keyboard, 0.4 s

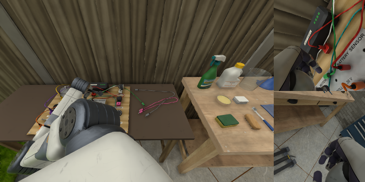R 538 356 -304, 0 100 0, 85 0 52, 6, tips 18 32 106, 18 62 108, 7 44 74, -10 40 66, -22 39 59. L -355 540 502, -44 90 -5, -3 -7 -100, 16, tips 15 -25 125, 15 -69 125, 6 -43 75, -10 -40 66, -21 -39 59. Base. Head 58 43. Camera 1447, 0 69 73, 100 0 0

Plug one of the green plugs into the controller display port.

L> a8 r34 w9 e11 x1
